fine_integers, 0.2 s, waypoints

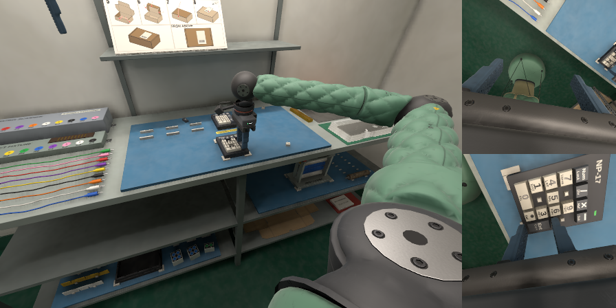R 574 -484 58, 0 0 -100, 93 -36 0, 40. L 641 -27 436, 0 0 -100, 0 -100 0, 110. Base. Camera 127 -60 461, 62 -51 -60, -64 -77 0
57447,-48403,5756,-25832,-17809,-35,3973,64062,-2684,43602,31401,16,38,11000,0,0,0

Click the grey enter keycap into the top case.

57425,-48403,6483,-25828,-17805,-36,0,64081,-2672,43590,31401,15,36,11000,-3,-3,-3
